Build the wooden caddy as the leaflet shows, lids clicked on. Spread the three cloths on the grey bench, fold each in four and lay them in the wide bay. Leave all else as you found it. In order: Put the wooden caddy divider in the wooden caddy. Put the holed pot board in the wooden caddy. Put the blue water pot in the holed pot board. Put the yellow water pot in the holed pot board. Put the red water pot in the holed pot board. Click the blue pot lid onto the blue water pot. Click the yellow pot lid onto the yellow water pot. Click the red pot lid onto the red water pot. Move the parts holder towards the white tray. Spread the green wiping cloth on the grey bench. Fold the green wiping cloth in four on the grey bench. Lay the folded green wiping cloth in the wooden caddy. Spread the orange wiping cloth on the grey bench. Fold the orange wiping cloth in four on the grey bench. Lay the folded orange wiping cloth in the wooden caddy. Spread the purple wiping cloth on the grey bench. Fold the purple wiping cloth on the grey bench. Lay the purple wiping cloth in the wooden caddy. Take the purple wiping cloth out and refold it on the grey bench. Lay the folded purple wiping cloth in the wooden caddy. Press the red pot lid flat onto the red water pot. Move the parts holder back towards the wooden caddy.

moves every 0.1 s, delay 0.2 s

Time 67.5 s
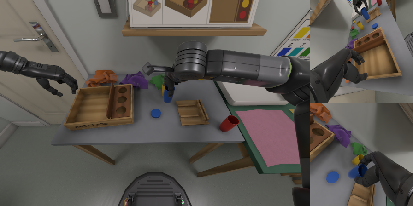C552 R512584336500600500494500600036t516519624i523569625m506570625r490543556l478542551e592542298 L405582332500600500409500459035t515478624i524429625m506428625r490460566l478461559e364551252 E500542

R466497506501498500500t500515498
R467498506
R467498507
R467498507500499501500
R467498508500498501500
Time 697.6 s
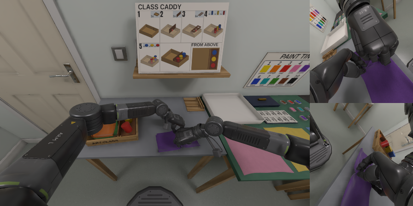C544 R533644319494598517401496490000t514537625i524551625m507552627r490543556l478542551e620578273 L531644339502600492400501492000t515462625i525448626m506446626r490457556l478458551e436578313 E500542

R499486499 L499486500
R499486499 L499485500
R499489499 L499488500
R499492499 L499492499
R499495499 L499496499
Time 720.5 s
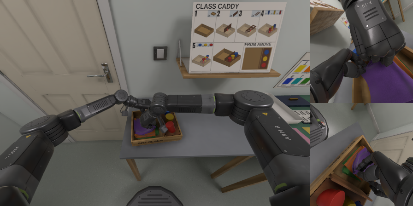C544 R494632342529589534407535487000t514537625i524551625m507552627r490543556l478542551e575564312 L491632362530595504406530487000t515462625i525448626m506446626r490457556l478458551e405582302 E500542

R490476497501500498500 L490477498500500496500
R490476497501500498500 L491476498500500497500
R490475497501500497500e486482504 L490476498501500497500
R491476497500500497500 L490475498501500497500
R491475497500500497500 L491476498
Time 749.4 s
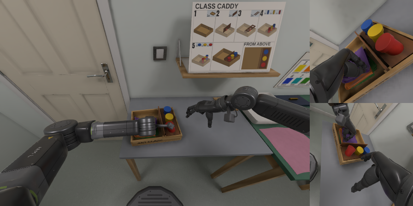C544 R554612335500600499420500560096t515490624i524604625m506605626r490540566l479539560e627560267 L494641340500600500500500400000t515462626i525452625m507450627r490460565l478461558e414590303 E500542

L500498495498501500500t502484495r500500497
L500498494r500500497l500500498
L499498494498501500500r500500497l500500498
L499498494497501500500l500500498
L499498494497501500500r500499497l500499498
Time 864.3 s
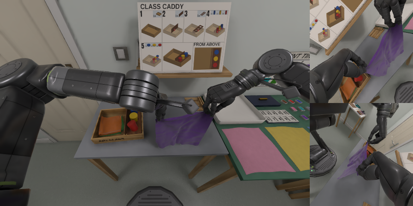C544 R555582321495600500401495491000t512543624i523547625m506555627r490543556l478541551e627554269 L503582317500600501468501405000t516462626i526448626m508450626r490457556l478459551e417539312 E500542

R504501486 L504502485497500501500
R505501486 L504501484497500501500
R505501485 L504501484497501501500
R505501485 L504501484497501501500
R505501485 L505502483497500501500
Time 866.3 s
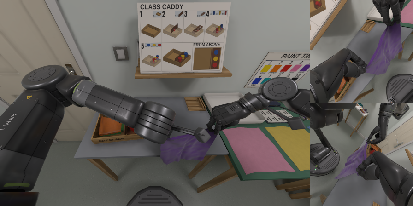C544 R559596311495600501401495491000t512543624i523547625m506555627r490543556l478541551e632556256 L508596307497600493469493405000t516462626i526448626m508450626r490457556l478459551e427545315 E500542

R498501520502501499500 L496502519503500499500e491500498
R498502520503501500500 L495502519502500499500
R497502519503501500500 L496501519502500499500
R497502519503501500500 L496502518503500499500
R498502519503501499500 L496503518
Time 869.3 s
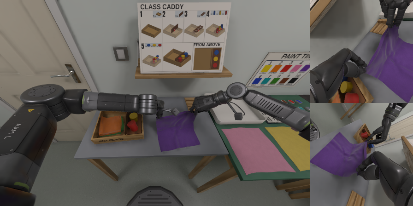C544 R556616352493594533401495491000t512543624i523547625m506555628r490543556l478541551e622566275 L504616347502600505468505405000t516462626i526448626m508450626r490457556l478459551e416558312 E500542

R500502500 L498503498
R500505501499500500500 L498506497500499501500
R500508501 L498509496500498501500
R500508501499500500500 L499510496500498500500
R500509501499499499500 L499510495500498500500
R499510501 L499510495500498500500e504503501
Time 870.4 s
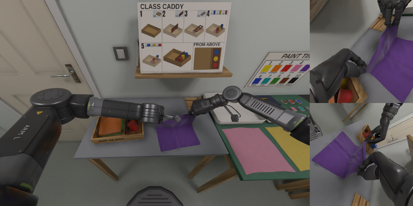C544 R555623352491595530401494488000t512543624i523547625m506555627r490543556l478541551e620569277 L505623344502600505474506404000t516462626i526448626m508450626r490457556l478459551e418562313 E500542

R503506486498501500500 L500507484503500500500
R503506486498501499500 L501507485503500499500
R503507486498501499500 L501507485503500499500
R502507486498501499500e505497492 L500507485503501499500
R502507486498500499500 L500508484503501500500
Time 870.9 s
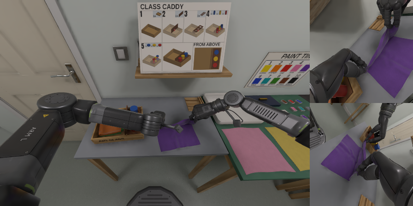C544 R556627346492596527401495488000t512543624i523547625m506555627r490543556l478541551e622569274 L506627337503599511475511404000t517462626i526448626m508450626r490457556l478459551e420566313 E500542

R503507487498500499500 L501509484502500500500
R503508487498501500500 L501509485501500500500e506507500
R503508487498501500500 L501509486501500500500e505506500
R502509487 L500509486502500500500e505507500
R502509487498500499500 L500509486
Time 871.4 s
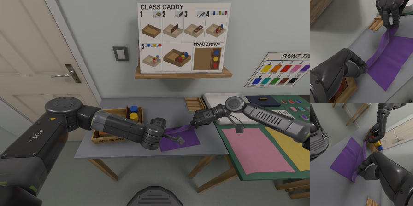C544 R558631340492597524401495488000t512543624i523547625m506555627r490543556l478541551e624569270 L507631331504599514475515404000t517462626i526448626m508450626r490457556l478459551e422571312 E500542

R502508488 L500508487
R502507489498501499500 L501508488501501500500
R502508489498501499500 L500509488
R502509491 L500509490
R501509492498500500500 L500509491500500500500
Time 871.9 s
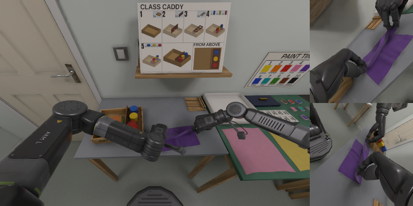C544 R559635333492598521401495488000t512543624i523547625m506555627r490543556l478541551e626569267 L508635325504599517475517405000t517462626i526448626m508450626r490457556l478459551e424575312 E500542

R501508493 L500509492
R501508494 L499508493
R501507494499501499500 L499507494
R501505495 L499506494
R501503497
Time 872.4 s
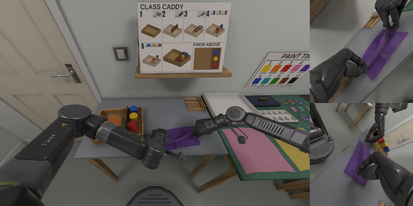C544 R559639330492598518401494487000t512543624i523547625m506555627r490543556l478541551e626570266 L508639321504598517475518405000t517462626i526448626m508450626r490457556l478459551e426579311 E500542

L499501498
hold
hold
hold
hold
hold
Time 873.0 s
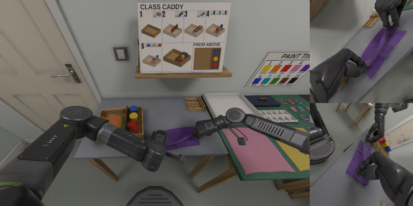C544 R559641328493598517401495488000t512543624i523547625m506555627r490543556l478541551e626571265 L509641319504598517475517405000t517463626i526448626m508450626r490457556l478459551e426580311 E500542

hold
hold
hold
hold
hold
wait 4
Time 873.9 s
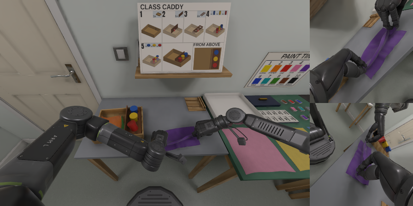C544 R559641328493598517401495488000t512543624i523547625m506555627r490543556l478541551e626571265 L509641319504598517475517405000t516463626i526449626m508450626r490457556l478459551e426580311 E500542

hold
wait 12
R500498501 L498498501
R499496504 L498495504499500500500
R499494506 L498493506e498491502
R499493507 L497493507498500500500
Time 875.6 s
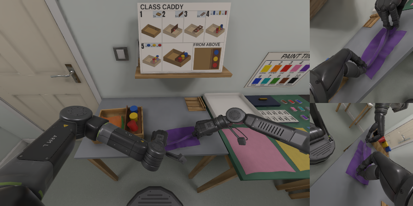C544 R559641328493598517401495488000t512543624i523547625m506555627r490543556l478541551e626571265 L509641319504598517475517405000t517463626i526449626m508450626r490457556l478459551e426580311 E500542

R498492507 L497493507
R498492508 L497492507499500501500
R498492509501501500500 L497491508499500501500
R499491509 L497490509498500501500
R498491509501500500500 L497490510498500500500
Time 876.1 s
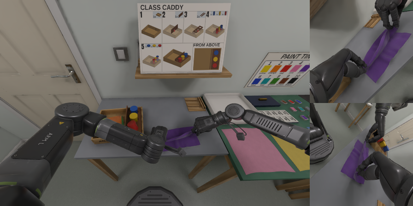C544 R559638332493598517401495488000t512543624i523547625m506555627r490543556l478541551e625571268 L508638323504599515475515404000t517463626i526449626m508450626r490457556l478459551e425577312 E500542

R498490510 L497490510498500500500
R498490510501501499500 L497490510
R498489510501501499500 L497489510498500500500
R498490511502501500500 L496489511e496488502
R497491512e496497509 L496490512498500501500
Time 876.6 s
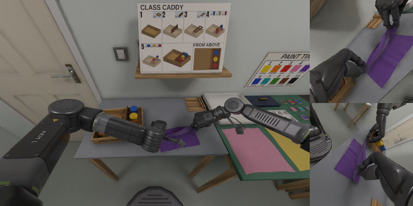C544 R558633337493598519401495488000t512543624i523547625m506555627r490543556l478541551e624570270 L507633329503599512475512404000t517463626i526449626m508450626r490457556l478459551e422573312 E500542

R497492513502501500500 L496491514
R497492514503501500500 L496491514498500501500
R497492514 L496491514498500500500
R497492514503500500500 L496491514498500500500
R497492514503500500500 L496492515498501500500
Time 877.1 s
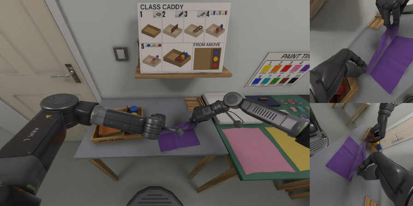C544 R557628344492597522401495488000t512543624i523547625m506555627r490543556l478541551e622569274 L506628335502600508475508404000t517463626i526449626m508450626r490457556l478459551e421567313 E500542

R498492514503501500500 L496492515
R497496511 L496496511499500501500
R498500507 L496500507
R500505499 L499505498500500500500
R502508492 L500508491501500499500
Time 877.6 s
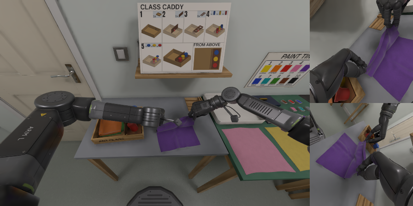C544 R556626351491596525401495488000t512543624i523547625m506555627r490543556l478541551e620569278 L505626342501600505475505403000t517463626i526449626m508450626r490457556l478459551e419565313 E500542

R502510487 L501510486502500499500e502506500
R502510486499500499500 L500509486
R502510487 L500510486502500500500
R502509488 L501510487
R502510488499501500500 L501510487502500500500
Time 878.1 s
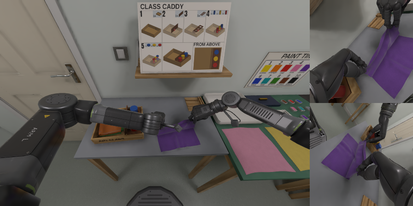C544 R556630347492597525401495487000t512543624i523547625m506555627r490543556l478541551e621571276 L506630338502600507475508403000t517463626i526449626m508450626r490457556l478459551e420567313 E500542

R503510487498501500500 L501508487
R502509488 L501509487501501499500
R502509489499500499500e503498495 L500509488501501499500
R502509489499500499500 L500509489
R501508490 L500508490501500500500
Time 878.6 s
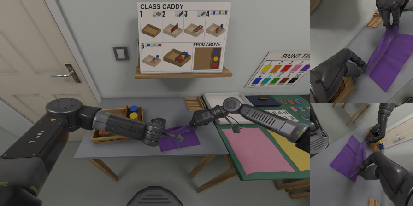C544 R557635341492597523401494488000t512543624i523547625m506555627r490543556l478541551e623572272 L507635332503599510474510404000t517463626i526449626m508450626r490457556l478459551e421572312 E500542

R501508490499501500500 L500508490501500500500
R502507491499501500500 L500508490502500500500
R502507492498500499500 L500507490
R501507492 L500506491
R501506493 L500506493e504503500
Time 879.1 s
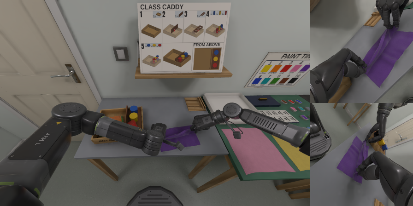C544 R558639336492597521401495488000t512543624i523547625m506555627r490543556l478541551e624572270 L507640327503599512475513404000t517463626i526449626m508450626r490457556l478459551e423576311 E500542

R501505493 L500505494501500500500e504502500
L499503496
R500500498500501500500 L499501497
hold
hold
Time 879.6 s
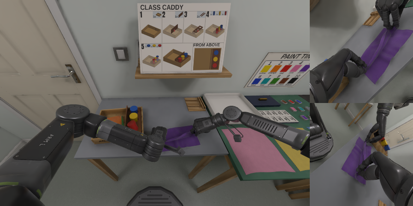C544 R559642334493598520401495487000t512543624i523547625m506555627r490543556l478541551e624572269 L508642325503599513475514404000t517463626i526449626m508450626r490457556l478459551e424578311 E500542

hold
R500501498 L499500498499500500500
R501503496499500499500 L499502496498500500500
R501504494498500499500 L500503494498500500500
R501505493 L500504494498500501500
R500505493498501500500 L500504493497501501500
R501505493498500499500 L500505492497501501500
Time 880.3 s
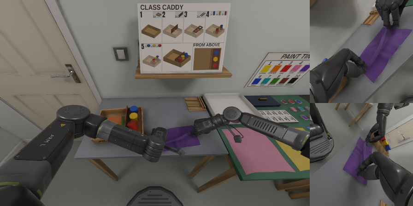C544 R559643333493598519401495487000t512543624i523547625m506555627r490543556l478541551e625572268 L508643324503599511475512404000t517463626i526449626m508450626r490457556l478459551e425579311 E500542

R501505493498500499500 L500505492497500500500
R501505493498500499500 L500505493497500500500
R501505494497501500500 L500504494
R500504495 L500503495498500501500
hold
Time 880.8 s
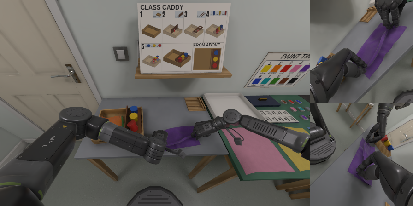C544 R559646329493599515401495487000t512543624i523547625m506555627r490543556l478541551e625573267 L509646320502600507475507404000t517463626i526449626m508450626r490457556l478459551e426581310 E500542

R500500498500500499500 L499500498
hold
hold
R501500498t504512496 L498499498t500481494m498508496
R502500497t504505498i500501500m500495496r500499502l500499501 L497499496t499489496i498502499m498501498r500501502l500501501
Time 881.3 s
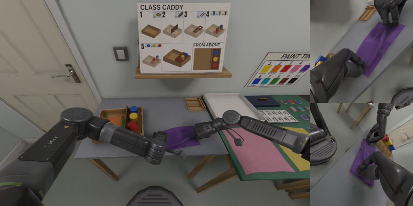C544 R560647328493599513401495487000t512543624i523547625m506555627r490543556l478541551e625573267 L509647319501600505475505403000t517463626i526449626m508450626r490457556l478459551e426582310 E500542

R503499495t503490500i501514502m500507498r500499504l500499503 L497499494t499504498i500488501m499489499r500503504l501502505
R504498495t503481500i502520501m500515498r500497507l501498507 L496499493t499514499i499487499m499483500r500503510l501503506
R504498494t503479501i501520500m500516499r500498507 L497498494t499517500i499484500m500482500l501501506
R502499494t501487500i499513499m500509500 L497498494i499489499e500498501
R502499495t500495500l500500502 L498499494l500500503
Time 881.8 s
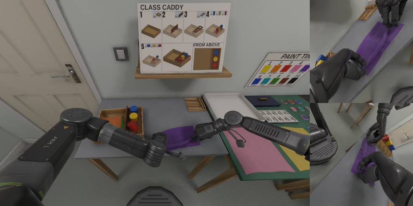C544 R561647327494599514401495488011t514534624i524558626m506562625r490541560l478540555e626573266 L508647317501600505475505403011t516466624i525440626m506440626r490460561l479461555e426582310 E500542

R502499496499500500500r500500502 L498499495
R501498497l500500501 Ll500500501
Rt500501500
hold
hold
hold
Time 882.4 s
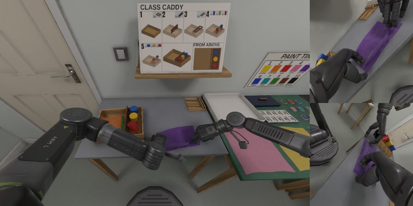C544 R562646325493599513401495488035t515522624i523571625m506571625r490540566l479539559e627572264 L507646315501600505475505403034t515478625i524429625m506429626r490460566l479461560e425582310 E500542

R500499496
R502498491
R504497487
R504496486
R504493487
R503490489
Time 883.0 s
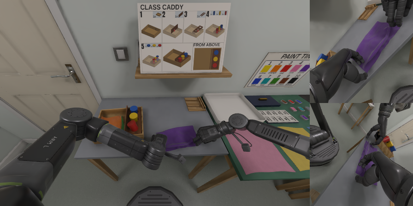C544 R564646321494599513401495488034t515522624i523571625m506571625r490540566l479539559e628571262 L507646315501600505475505403034t515478625i524429625m506429626r490460566l479461560e426582310 E500542

R503485492
R502483494
R501482497500501500500
R500483499499501500500
R498483501498502500500
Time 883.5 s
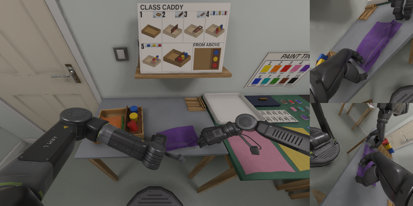C544 R566641317493599513401495488034t515522624i523571625m506571625r490540566l479539559e630567256 L507646315501600505475505403034t515478625i524429625m506429626r490460566l479461560e425582310 E500542

R497483501
R497486502499501500500
R497490502499501500500
R498495500
hold
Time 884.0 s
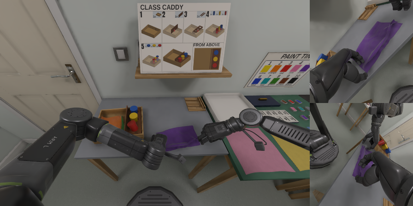C544 R565632317494599511401495491034t515522624i523571625m506571625r490540566l479539559e631565255 L507646315501600505475505403034t515478625i524429625m506429626r490460566l479461560e425582310 E500542

hold
R499499500
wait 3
R498499503500504500500
R496499506499508500500
R495499509499513500500
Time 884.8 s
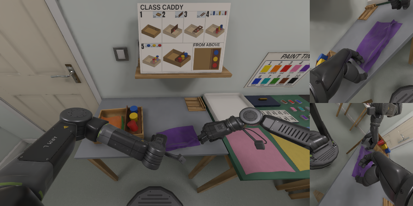C544 R565632318494599510401495492034t515522624i523571625m506571625r490540566l479539559e631565256 L507646315501600505475505403034t515478625i524429625m506429626r490460566l479461560e425582310 E500542

R494498512499516500500
R494499512498517500500e500498502
R494499512498517500500e500496503
R494499511499517500500
R494498510499518500500
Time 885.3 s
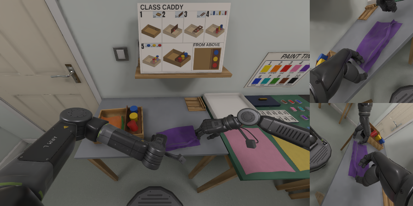C544 R563632323496600509402495517034t515522624i523571625m506571625r490540566l479539559e631565256 L507646315501600505475505403034t515478625i524429625m506429626r490460566l479461560e425582310 E500542

R495499509499518500500
R496499508499517500500
R496499507498517500500
R496499506498517500500
R497499505498518500500
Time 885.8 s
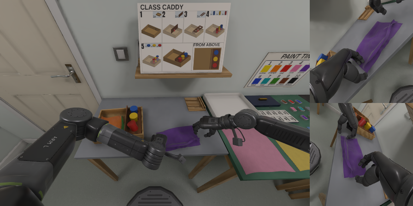C544 R561632328498600507412495546034t515522624i523571625m506571625r490540566l479539559e630564258 L507646315501600505475505403034t515478625i524429625m506429626r490460566l479461560e426582310 E500542

R498499504499518500500
R498499502499517500500
R498500501498517500500
R499503500498518500500
R499506500498518500500
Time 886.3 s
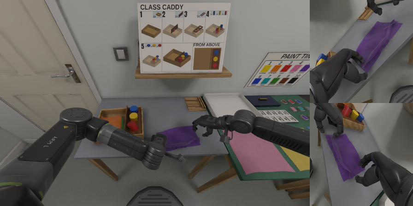C544 R560632331500600504430497571034t515522624i523571625m506571625r490540566l479539559e630565258 L507646315501600505475505403034t515478625i524429625m506429626r490460566l479461560e426582310 E500542

R499509500498517500500
R499511500499517500500
R499510500499514500500
R499507500499510500500
hold
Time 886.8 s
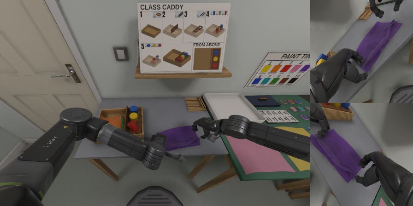C544 R560636331500600501455499589034t515522624i523571625m506571625r490540566l479539559e629568259 L507646315501600505475505403034t515478625i524429625m506429626r490460566l479461560e426582310 E500542

R499500499
hold
hold
R499500499500501499500
R500503498 L500499500500498500500
R500504498500502500500 L500499500500497500500
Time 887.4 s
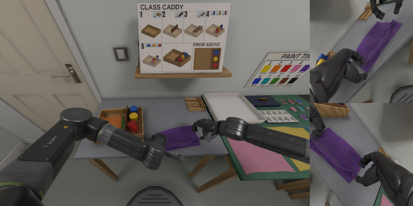C544 R560638331500600500461500592034t515522624i523571625m506571625r490540566l479539559e629569260 L507646315501600505475505403034t515478625i524429625m506429626r490460566l479461560e426582310 E500542

R501505498 L500499500499496500500
R500505498500502500500 L500499500499497500500
R500505498500502500500 L500500500499497500500
R500505498501502500500 L500500500500497500500
R500505499501502500500 L500500500500496500500
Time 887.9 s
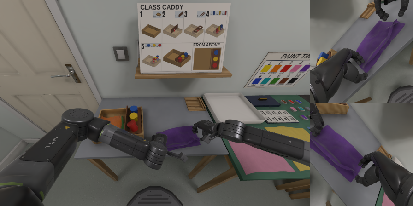C544 R560641330500600500464500593034t515522624i523571625m506571625r490540566l479539559e628570260 L508646315501600504479504402034t515478625i524429625m506429626r490460566l479461560e427583310 E500542

R499505499500502500500 L500499500499496500500
R499504499 L500499499499496500500
R499505499500501499500 L500500500499497500500
R499505499500501499500 L500501500499497500500
R499505499e500499502 L500501500499497500500
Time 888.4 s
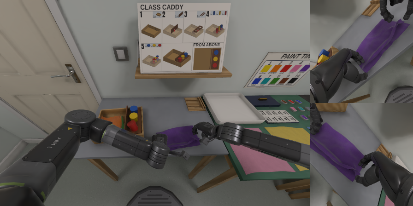C544 R561644330500600500466500594034t515522624i523571625m506571625r490540566l479539559e628572260 L508647315501600503486503401034t515478625i524429625m506429626r490460566l479461560e429584310 E500542

R500505499 L500500499500496500500
R500505500 L499500500500496500500
R499505500 L499501500499497500500
R499504500 L500502500499497500500
R499502500
